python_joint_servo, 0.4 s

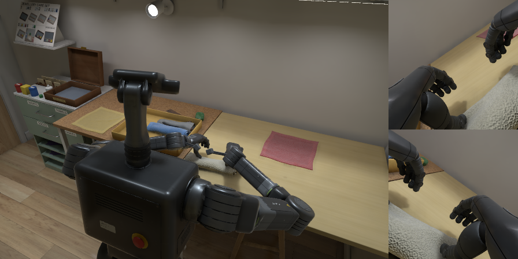R joints 57 37 -64 106 15 -56 63, 586 -86 800, 34 20 -92, 92 15 37, 50, tips 15 14 124, 21 79 125, 4 79 125, -13 80 122, -27 82 109. L joints 60 31 -67 103 13 -58 65, 592 44 799, 33 -21 -92, -92 16 -37, 50, tips 15 -14 124, 21 -79 125, 4 -80 126, -13 -79 122, -28 -82 109. Torso joints 206. Base. Camera -392 -356 1602, 77 35 -54, 41 -91 -1
right.servo_j([0.992, 0.647, -1.111, 1.858, 0.261, -0.980, 1.100])
right.gripper.move(0.050)
right.move_thumb(0.015, 0.014, 0.124)
right.move_index(0.021, 0.079, 0.125)
right.move_middle(0.004, 0.079, 0.125)
right.move_ring(-0.013, 0.080, 0.122)
right.move_little(-0.027, 0.082, 0.109)
left.servo_j([1.043, 0.542, -1.172, 1.794, 0.230, -1.011, 1.143])
left.gripper.move(0.050)
left.move_thumb(0.015, -0.014, 0.124)
left.move_index(0.021, -0.079, 0.125)
left.move_middle(0.004, -0.080, 0.126)
left.move_ring(-0.013, -0.079, 0.122)
left.move_little(-0.028, -0.082, 0.109)
torso.move(0.206)
base.move(0.000, 0.000, 0.000)

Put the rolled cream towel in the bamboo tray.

right.servo_j([1.048, 0.662, -1.132, 1.874, 0.371, -1.025, 1.095])
right.gripper.move(0.067)
right.move_thumb(0.015, 0.003, 0.124)
right.move_index(0.021, 0.090, 0.125)
right.move_middle(0.004, 0.090, 0.125)
right.move_ring(-0.013, 0.091, 0.122)
right.move_little(-0.027, 0.092, 0.108)
left.servo_j([1.077, 0.548, -1.165, 1.810, 0.339, -1.063, 1.115])
left.gripper.move(0.067)
left.move_thumb(0.015, -0.003, 0.124)
left.move_index(0.021, -0.090, 0.125)
left.move_middle(0.004, -0.091, 0.126)
left.move_ring(-0.013, -0.091, 0.122)
left.move_little(-0.028, -0.093, 0.108)
